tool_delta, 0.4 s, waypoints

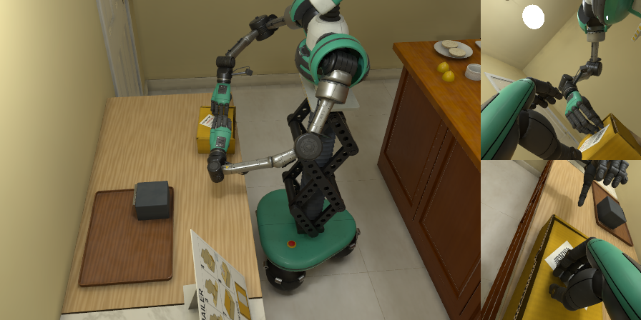R -58 1158 1593, -1 100 0, -15 -1 -99, 10, tips 16 34 124, 21 59 125, 4 59 125, -12 60 121, -27 62 109. L -57 1094 1398, -7 43 90, -21 87 -44, 83, tips 15 3 124, 21 -96 126, 4 -96 125, -13 -96 122, -28 -97 106. Base. Camera 2126, 0 66 75, 100 0 0

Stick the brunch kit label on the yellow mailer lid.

R500498485500500500501t498500501i500500500m500503502r500501500 L500500500500500500499t500500500i500500500m500500500r500501500l500500500 B500500500
